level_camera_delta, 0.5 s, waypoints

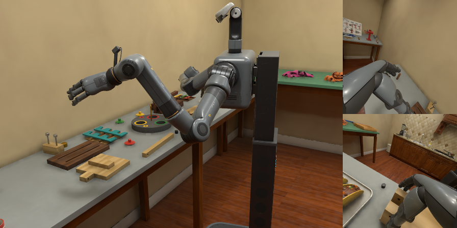R 243 619 2239, 13 96 25, 88 0 -48, 92, tips 17 -8 124, 29 101 125, 6 101 124, -13 40 66. L -325 287 1178, -49 53 69, 79 -7 61, 96, tips 17 13 122, 29 -106 123, 6 -107 125, -18 -107 121. Base. Camera 712, -1 31 95, 100 4 0

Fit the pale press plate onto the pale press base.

R501440501500500500501t500500500i500500500m500500500r500500500 L500500500 B500500500
